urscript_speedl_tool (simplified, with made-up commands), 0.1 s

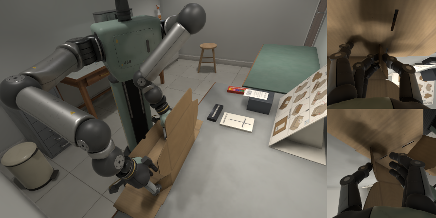R -82 548 356, 36 88 32, -51 -10 85, 38, tips 0 -30 144, 23 27 146, 0 26 146, -23 27 146. L 32 573 587, 46 87 -18, 48 -7 88, 0, tips 0 9 141, 23 -71 148, 0 -6 145, -23 2 144. Base. Camera 1388, -5 58 81, 100 9 0

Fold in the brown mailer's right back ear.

right: speedl(in_tool([-0.004, 0.077, 0.012, 0.34, 0.16, 0.39]), a=5)
right: rq_move(168)
right: set_thumb([0.000, 0.000, 0.000])
right: set_index([0.000, 0.000, 0.000])
right: set_middle([0.000, 0.000, 0.000])
right: set_ring([0.000, 0.000, 0.000])
left: speedl(in_tool([0.000, 0.000, 0.000, 0.00, 0.00, 0.00]), a=5)
left: rq_move(255)
left: set_thumb([0.000, 0.000, 0.000])
left: set_index([0.000, 0.000, 0.000])
left: set_middle([0.000, 0.000, 0.000])
left: set_ring([0.000, 0.000, 0.000])
set_base([0.000, 0.000, 0.00])
